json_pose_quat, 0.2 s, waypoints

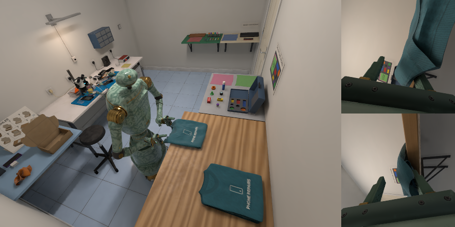R 395 -108 819, 94 17 30, 31 -1 -95, 64. L 396 99 823, 93 -19 31, 31 -1 -95, 64. Base. Camera 863 -855 1884, -35 66 -67, 93 34 -14
{"right": {"position": [0.395, -0.108, 0.819], "rotation": [0.601, -0.466, 0.364, -0.538], "gripper": 0.064}, "left": {"position": [0.396, 0.099, 0.823], "rotation": [0.529, -0.360, 0.465, -0.613], "gripper": 0.064}, "base": [0.000, 0.000, 0.000]}

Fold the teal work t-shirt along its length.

{"right": {"position": [0.397, -0.109, 0.822], "rotation": [0.590, -0.482, 0.380, -0.525], "gripper": 0.058}, "left": {"position": [0.398, 0.099, 0.826], "rotation": [0.513, -0.380, 0.482, -0.600], "gripper": 0.058}}
